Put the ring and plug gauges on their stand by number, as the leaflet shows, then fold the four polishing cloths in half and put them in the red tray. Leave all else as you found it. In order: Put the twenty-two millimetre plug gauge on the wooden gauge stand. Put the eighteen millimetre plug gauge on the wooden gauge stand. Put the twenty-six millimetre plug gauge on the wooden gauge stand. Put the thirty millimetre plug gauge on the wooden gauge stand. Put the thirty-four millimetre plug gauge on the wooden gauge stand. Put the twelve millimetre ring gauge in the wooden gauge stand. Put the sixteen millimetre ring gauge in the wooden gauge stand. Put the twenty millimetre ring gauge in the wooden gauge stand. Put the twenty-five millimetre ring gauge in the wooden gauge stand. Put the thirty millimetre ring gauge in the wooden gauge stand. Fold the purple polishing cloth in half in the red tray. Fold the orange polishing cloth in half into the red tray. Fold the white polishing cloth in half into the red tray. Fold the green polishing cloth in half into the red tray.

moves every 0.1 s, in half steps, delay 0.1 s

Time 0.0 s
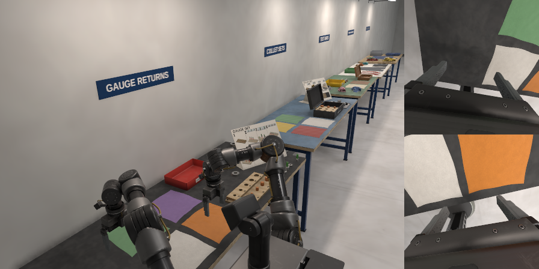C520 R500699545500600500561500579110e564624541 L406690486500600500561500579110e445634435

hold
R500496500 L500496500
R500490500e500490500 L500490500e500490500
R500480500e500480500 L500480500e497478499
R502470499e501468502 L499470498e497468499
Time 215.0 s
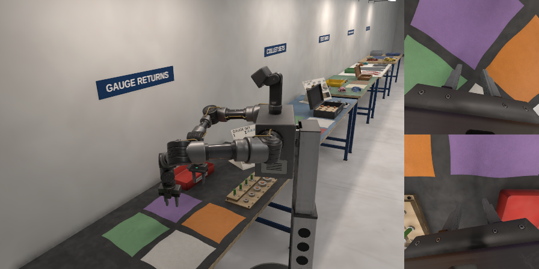C520 R479723651500600500408500539047e504629699 L444719588501598519597503476046e467617528

R450508480500504500500 L460514542487528504500e499518592
R448514486501512502500 L460514542487530504500e502518595
R449520487501518502500 L460516540485528505500e509532596
R452522493498520501500 L461516537485526505500e514536591
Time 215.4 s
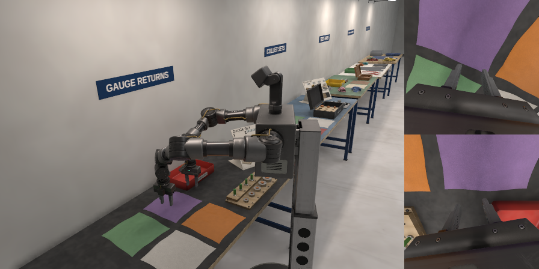C520 R467725646500600500410500544047e501631687 L435722597502600507589502453046e467622553

R455524495498518501500e494520461 L468522534488524504500e519542589
R461520497501516502500 L471526528493516504500e519542571
R467514496501514502500 L480530519e516542550
R480516496500510500500 L490534507e512544530
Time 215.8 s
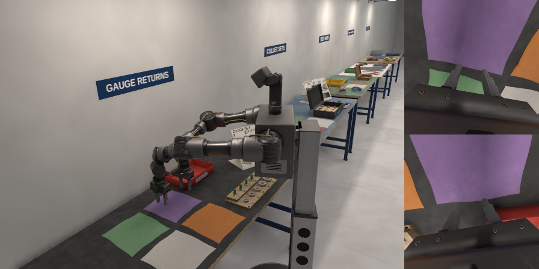C520 R458729645500600500416500554047e500634681 L428726604501600500581500442046e470628566

R486508498 L491522504e510530520
R495506498500502500500
L498504501
hold
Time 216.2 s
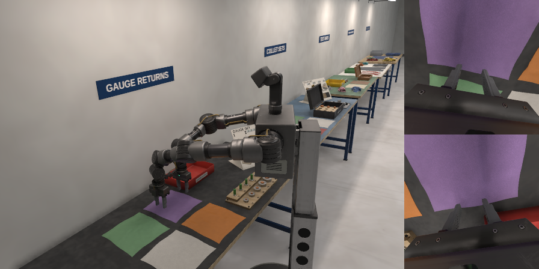C520 R455732645500600500418501558047e500636677 L427731605500600500581500442046e472635571

hold
hold
hold
hold
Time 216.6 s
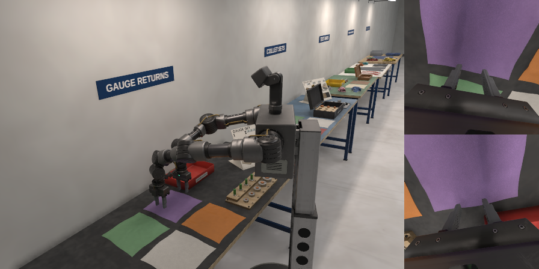C520 R455732645500600500419500558047e500636677 L427731605500600500581500442046e472635571

R499508503501498502500 L502510499500498500500
R500518504 L503522496500496500500
R502530504500498500500 L503532496
R501534502 L501534497
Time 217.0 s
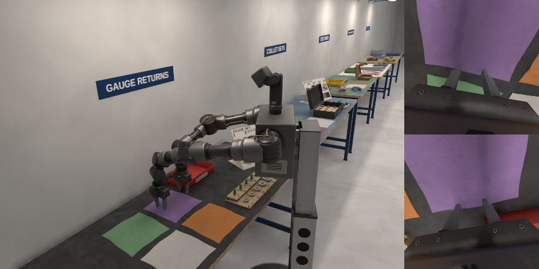C520 R455734645500600500418500557047e500637677 L427734605500600500582500443046e472637571

R501534502 L501534497
R501528502 L501530497
R501522502 L500522500
R500514500 L500514500
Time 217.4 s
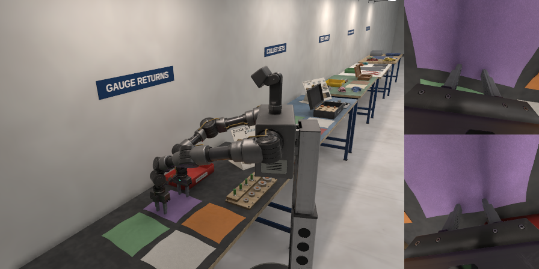C520 R455741646500600500418500557047e501643674 L427741604500600500582500443046e474644574

R500510500 L500510500
R500508500 L500506500
R500506500 L500506500
R500508500500500500497 L500508500
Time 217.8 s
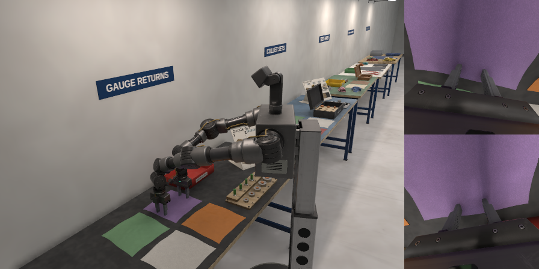C520 R455742646500600500418500557047e501644674 L427742604500600500582500443046e475645574

hold
hold
L500510500
hold
hold
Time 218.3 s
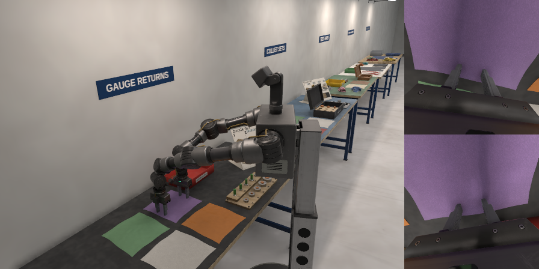C520 R455742645500600500418500557045e501644674 L427742604500600500582500443046e475645575

R498506501500500500494 L500506500502500499494
R498504501
R498504501500500500494 L500504500500500500493
L500504500500500500494
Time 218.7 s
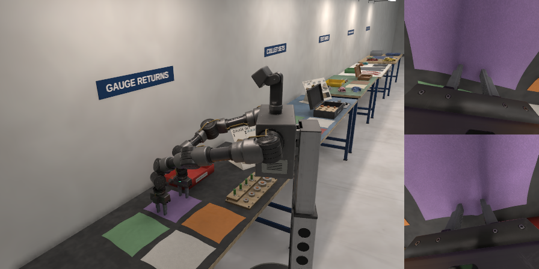C520 R455742645500600500418500557034e501644674 L427742604500600500582500443039e475645574

hold
hold
R501504502500500500495 L498504501500498500495
hold
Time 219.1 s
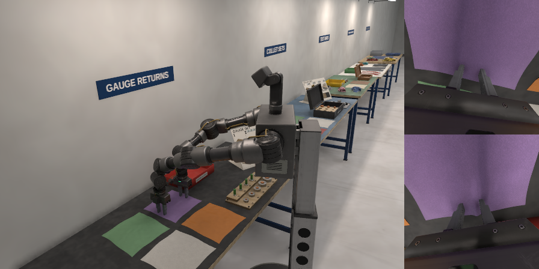C520 R455742645500600500418500557030e501644674 L427742604500600500582500443030e475645574

L500504500500500500500
hold
R499504503500500500495 L500504500500500500495
hold
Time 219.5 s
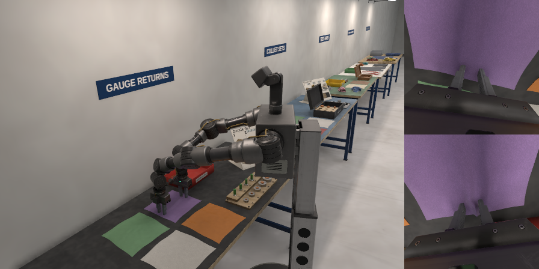C520 R455742645500600500418500557025e501644674 L427742604500600500582500443025e475645574

hold
hold
R499504503502500499494 L498504501500500500495
hold
R500504500
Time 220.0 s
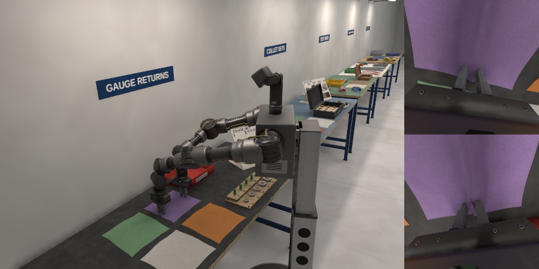C520 R455742645500600500418500557019e501644674 L427742604500600500582500443021e475645574

hold
R500504500500500500495 L500504500500500500494
hold
hold
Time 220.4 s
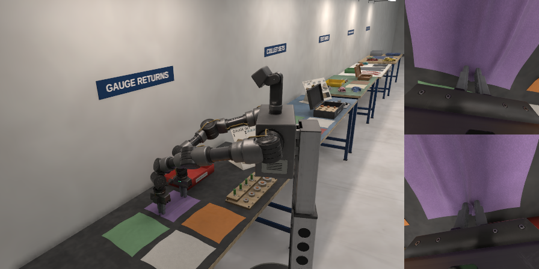C520 R455742645500600500418500557014e501644673 L427742604500600500582500443015e475645574

hold
R499504503500500500495 L498504501502500499495
hold
hold
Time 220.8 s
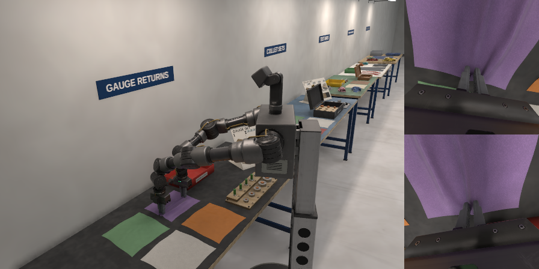C520 R455742645500600500418499557009e501644674 L427742604500600500582500443011e475645574

hold
R501504502500500500497 L499504498500500500497
L499504498500500500497
R501504502500500500503
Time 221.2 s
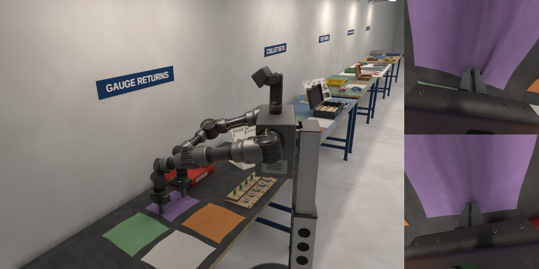C520 R455742645499600500418499557004e501644674 L427742604500600501582500443007e475645574

hold
R501504502499502498497 L499506498498500501497
hold
R501504502502500499500
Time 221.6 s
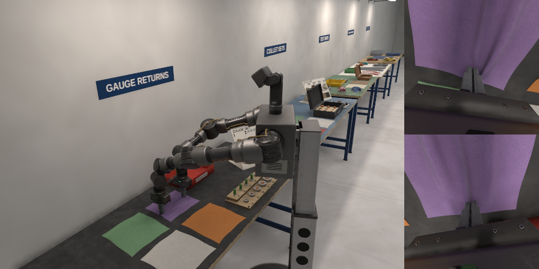C520 R455742645499600500418500557002e501644674 L427742604500600500582500443002e475645574

hold
L499504498500500500497
R501504502499500498504
hold
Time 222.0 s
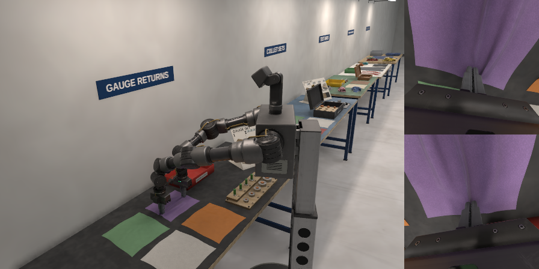C520 R455742645499600500418499557002e501644674 L427742604500600500582500443002e475645574

L499504498500500500504
hold
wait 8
R501496502 L499498498
R501488502 L499490498
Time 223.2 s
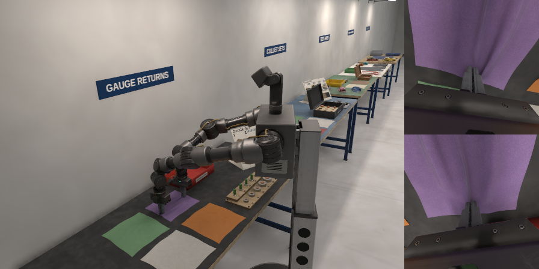C520 R455742645500600500418500557002e501644674 L427742604500600500582500443002e475644574

R501474502 L497474499
R503462501 L499460498
R501450502 L501450497
R503444501 L502442499
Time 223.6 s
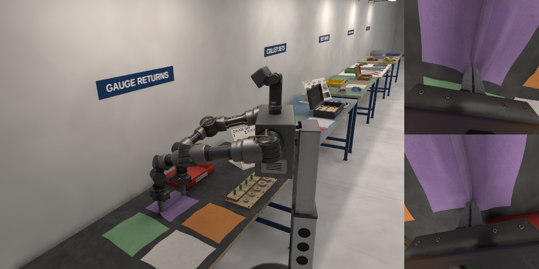C520 R455736646500600500418500557002e500640676 L427736604500600500582501443002e473640571

R500438500 L500440500
R500440500e496454511 L500440500499500498500
R500440500e497450508 L499438498
R502438499e499446507 L499438498
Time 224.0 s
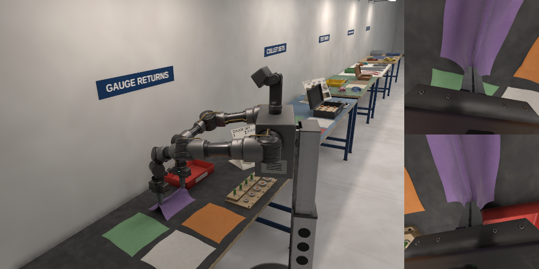C520 R455724645500600500418500557002e500632680 L427724604500600500582500443002e470631567

R502438499e498444505 L502438499
R501440502 L502440499
R501442502 L500440500
R500446500e503458501 L500446500
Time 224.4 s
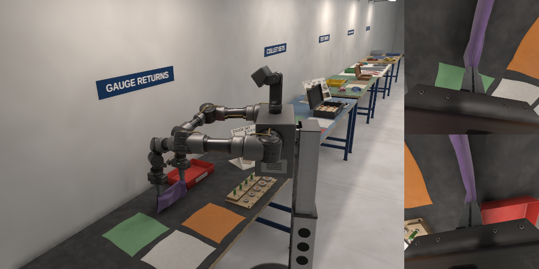C520 R455711645500600500418500557002e500621681 L427711604500600500582500443002e469621565

R500454500e504454498 L500454500
R502462499e504462498 L500464500
R502474499e503474496 L500474500
R500482500e502486499 L500482500
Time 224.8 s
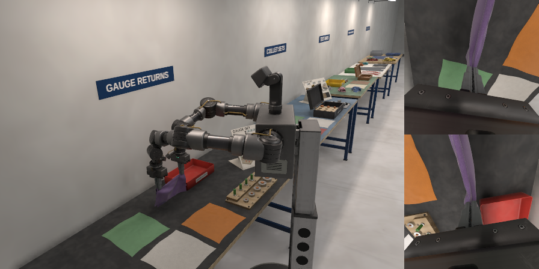C520 R455702645500600500418500557002e500612682 L427702604500600500582500443002e469614563

hold
hold
hold
hold
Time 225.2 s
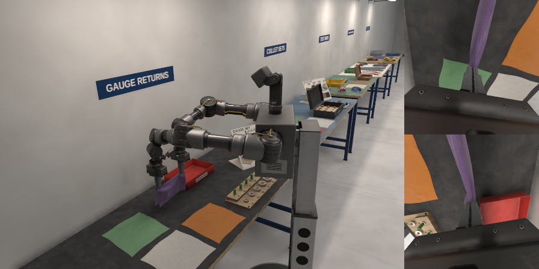C520 R455700645500600499418500557002e501611681 L427700604500600500582500443002e469613563

hold
hold
hold
hold
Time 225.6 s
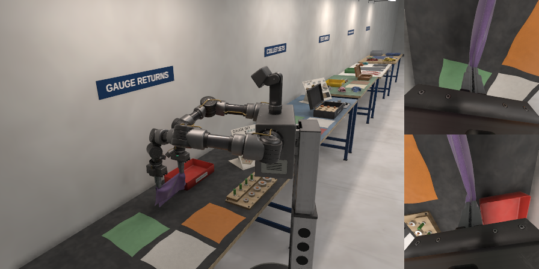C520 R455700645500600500418500557002e500611681 L427700604500600500582500443002e469613563

hold
hold
hold
hold
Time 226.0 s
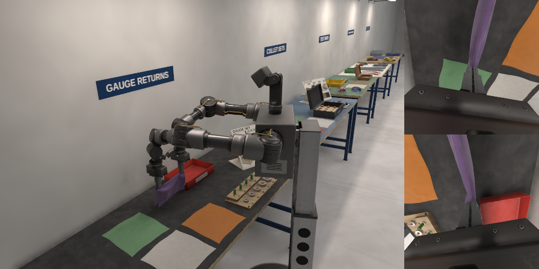C520 R455700645500600500418500557002e500611681 L427700604500600500582500443002e469613563

hold
hold
hold
hold
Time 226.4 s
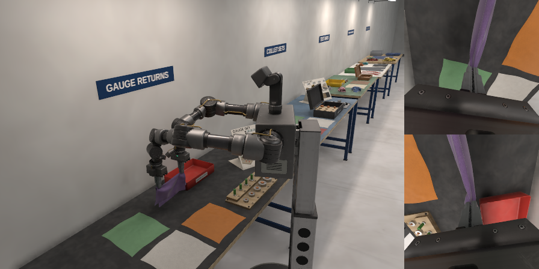C520 R455700645500600500418500557002e500611681 L427700604500600500582500443002e469613563

hold
hold
hold
R496498506502498504500 L499498503501498502500
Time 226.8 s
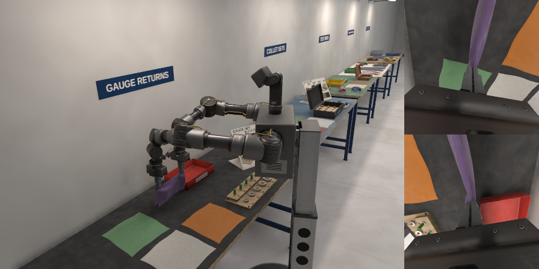C520 R455700645500600500418500557002e500611681 L427700604500600500582500443002e469613563

R490496512503496505500 L497496508502496504500
R483494520504494507500 L494494514504494507500
R476494528504492509500 L490494521505492511500
R469492536506488513500 L486492527507488514500
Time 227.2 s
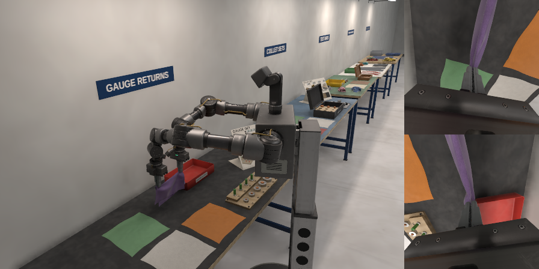C520 R452699648496600501416496554002e501610682 L426700607497600502584504446002e469613563

R465490542508486516500 L486490529506486517500
R463488543509486518500 L485490532506486517500
R461490544509486518500 L486490534508484516500
R460488545508486516500 L485490532508484516500
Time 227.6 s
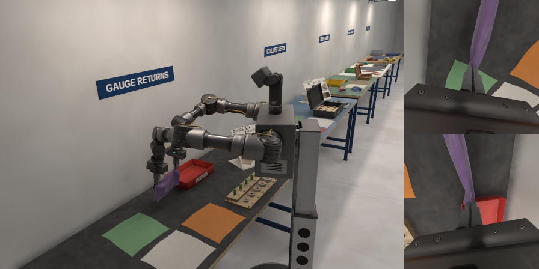C520 R445698657485599506412483545002e502608686 L422698613485599506588516455002e469612562

R459488543506484517500 L484488530508486516500
R460488542506484517500 L485488532508486516500
R462490541508486516500 L486490531506486517500
R464490540508486516500e507492519 L486490531506486517500
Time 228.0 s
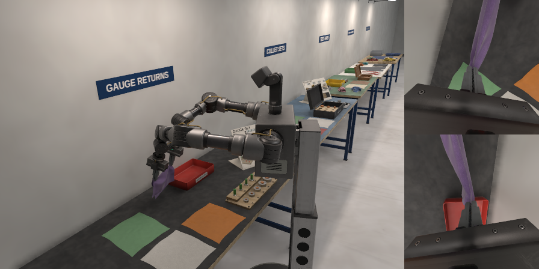C520 R436695666472596508410471534002e503607690 L419695619473596509590529466002e470612564

R465490537508486516500e509488518 L487490529508486516500
R469490533505488515500e507492519 L487490524506488513500
R477492525504492512500e504502518 L491492518505490511500
R482494518504494507500e504502512 L493494512504494507500
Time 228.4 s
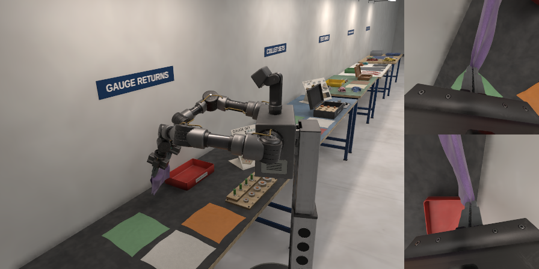C520 R430693673462592510411460524002e505605694 L416693625462592510589539476002e470613566

R488496512503496505500 L495498507503496505500
R495498507
L500500500
hold
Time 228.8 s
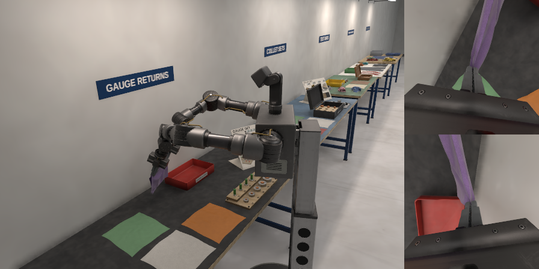C520 R427693675459590510412457521002e505605696 L416693627459591510588542479002e471613567

hold
hold
hold
B500500498
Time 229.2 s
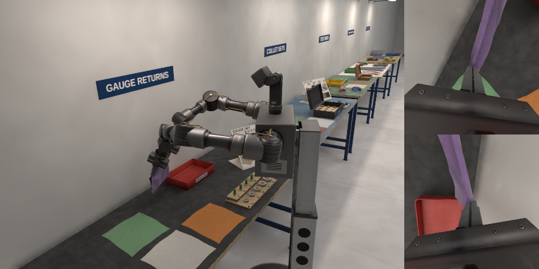C520 R427693675459590510412457522002e505605696 L416693627459591510588542479002e471613567

B500500489
B500500473
L502498504498500501500 B500500456
R504500509 L504498509 B500500443
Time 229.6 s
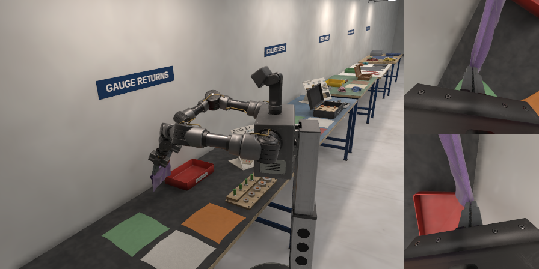C520 R433693686460591514414457527002e512605702 L418693638460591514587542473002e469613576

B500500434
B500500429
R502498499 L500500500 B500500429
B500500434
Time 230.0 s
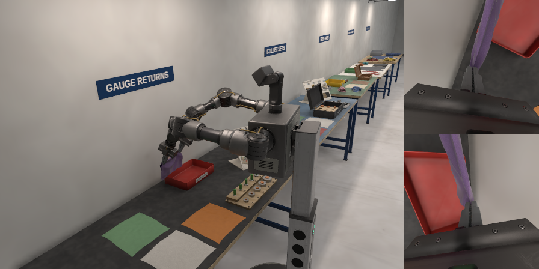C520 R452693714462591520420457542002e529605713 L428693670463591520580542458002e467613596

B500500444
L500498496 B500500456
B500500472
R496498496 L496500493 B500500488
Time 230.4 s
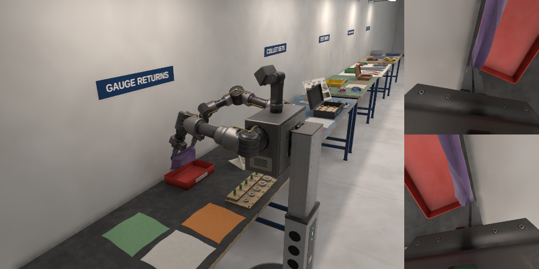C520 R471693735466590525427457554002e549605723 L441693695466591525573542446002e469613617

R495498494 L494500492
hold
hold
hold
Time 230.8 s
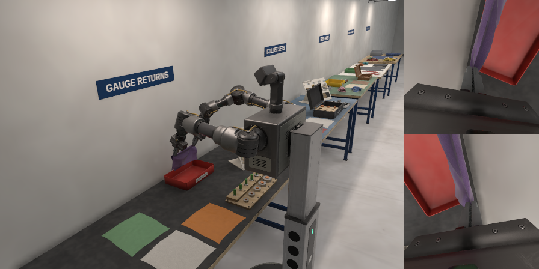C520 R472693735466590526428457555002e552605723 L441693695466591526572542446002e469613619

hold
R501500502
hold
hold
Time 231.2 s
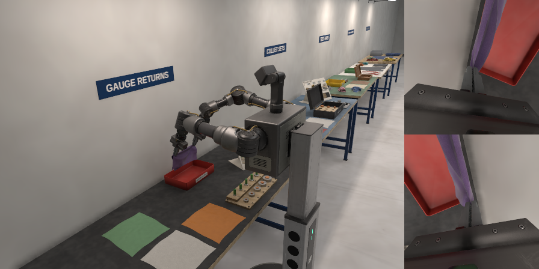C520 R472693735466590526428457555002e552605723 L442693695466591525572542445002e469613619

hold
hold
hold
hold
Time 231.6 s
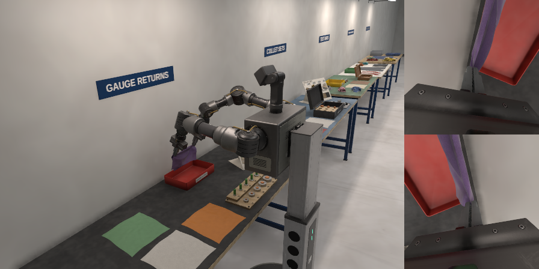C520 R472693735466590526428457555002e551605723 L442693695466591526572542446002e469613619

hold
hold
R498504501 L498504501
R496508502 L496508502
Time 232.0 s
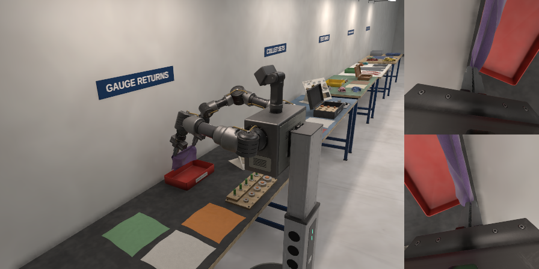C520 R472693735466590526428457555002e551605723 L442693695466591526572542446002e469613619

R496514504 L496514504
R492520506 L492520506
R488528508 L490528507
R487532509 L487530506
